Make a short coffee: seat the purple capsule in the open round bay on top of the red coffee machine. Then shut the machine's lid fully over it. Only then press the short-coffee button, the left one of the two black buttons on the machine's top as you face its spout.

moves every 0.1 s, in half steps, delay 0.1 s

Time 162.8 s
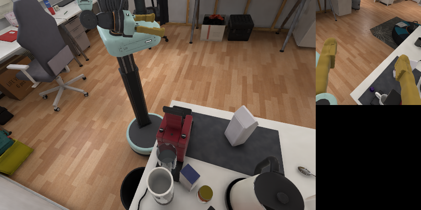C550 R496558394590528533532508405100e447496397

hold
R500504500
R500514500e500514500
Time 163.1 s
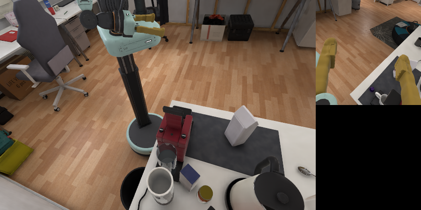C550 R496558394590528533532508405100e447496397

R500526500e501528502
R500538500e501538502
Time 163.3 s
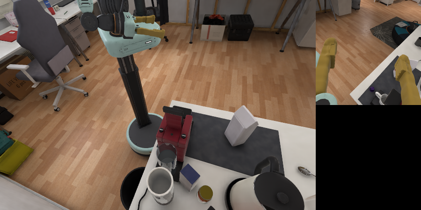C550 R496561394590528533532508405100e447498396

R500548500e498544494
R500550500e497546492
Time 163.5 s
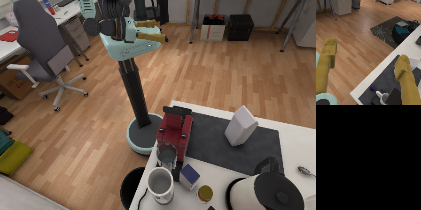C550 R496567394590528533532508405100e447504396

R500548500e498544494
R500544500e499542498
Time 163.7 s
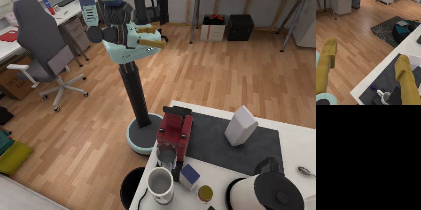C550 R496571394590528533532508405100e447507395

R500538500e501540504
R500540500e501540502
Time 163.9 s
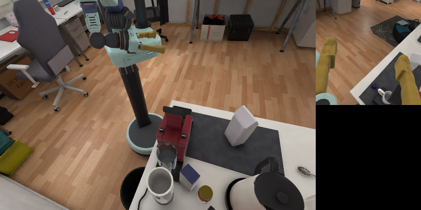C550 R496576394590528533532508405100e447514395

R498540501e501540502
R500542500e500542500
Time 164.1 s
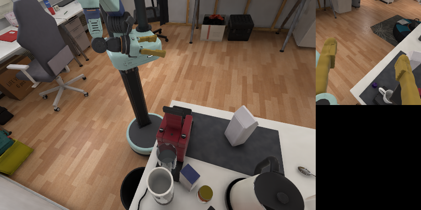C550 R496581394590528533532508405100e447518395

R499540498e501540502
R500540500e501540502
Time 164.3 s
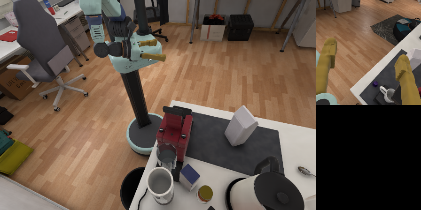C550 R496585394590528533532508405100e447521395

R500540500e501540502
R500542500e500542500
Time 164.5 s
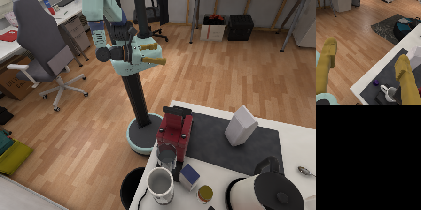C550 R496589394590528533532508405100e447525395

R500536500e501540504
R500526500e503532514
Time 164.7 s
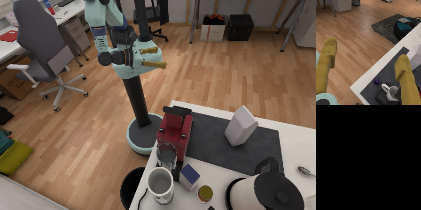C550 R496593394590528533532508405100e447530395

R500514500e502518510
hold
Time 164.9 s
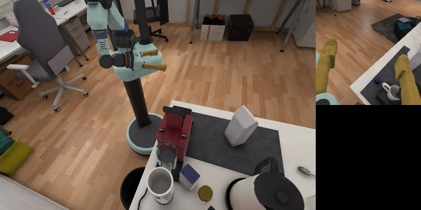C550 R496596394590528533532508405100e447534397

hold
hold
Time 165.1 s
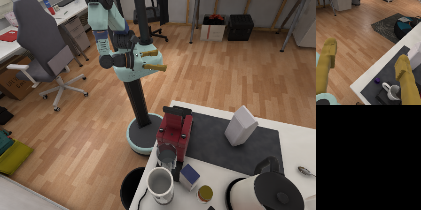C550 R496596394590528533532508405100e447534397

hold
R503504497496500508500
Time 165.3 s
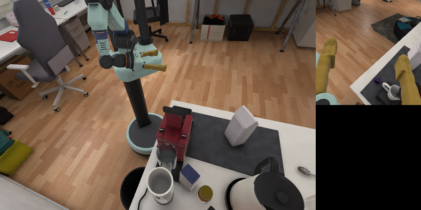C550 R496596394590528533532508405100e447534397

R507508491493502515496
R514514486492506524500
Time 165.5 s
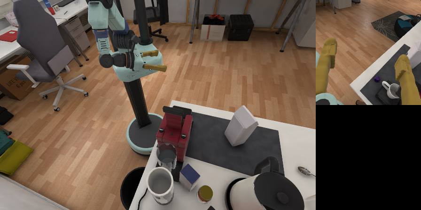C550 R496597393589534532531507405100e449533399

R521518482489508529492
R524518478486510533500
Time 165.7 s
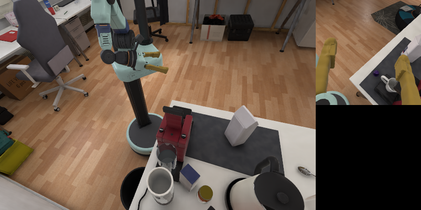C550 R498598392586542529528508404100e450532401

R525518476487514535489
R529518474488518532500
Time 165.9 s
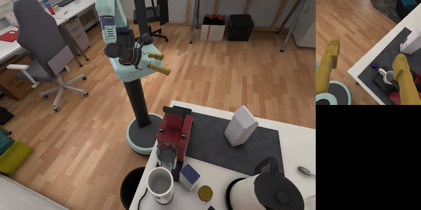C550 R501600389581554523524506403088e452530407

R533518473489522529495
R535516474491528527500
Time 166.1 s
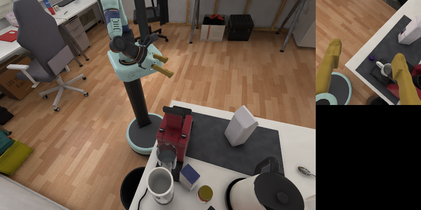C550 R505603386574566514515504401082e454528414

R539516477493532522495
R540514481495534517500
